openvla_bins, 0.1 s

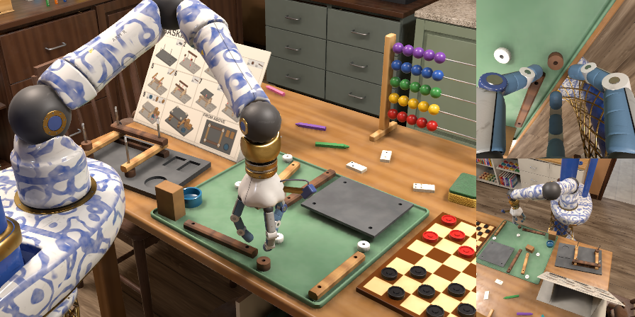R 49 154 1285, 4 88 48, -70 37 -62, 38, tips 0 -27 147, 23 13 146, -23 14 147. Base. Camera 840, -4 -87 -48

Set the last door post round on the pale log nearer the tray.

128 135 132 128 128 128 68 128 128 128 128 128 128 128 128 128 128 128 128
